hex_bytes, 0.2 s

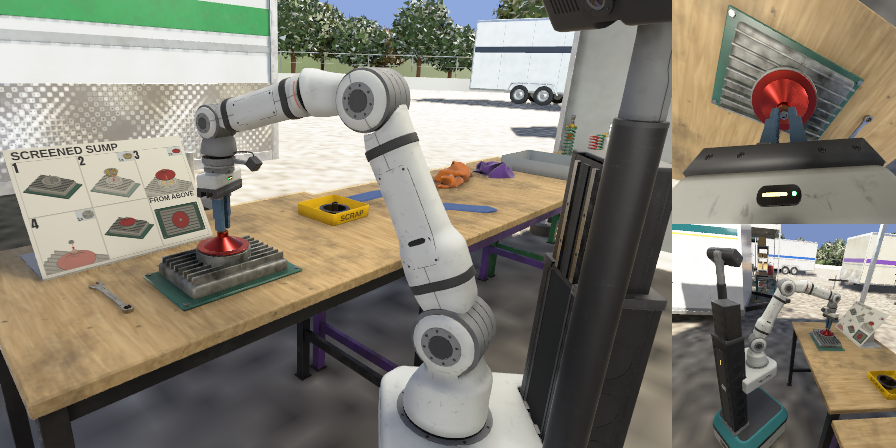R -242 337 972, 1 100 0, -29 0 -96, 12. Base. Camera 461, 1 32 95, 100 -3 0

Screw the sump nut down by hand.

8008008008017FF809FFF800800800
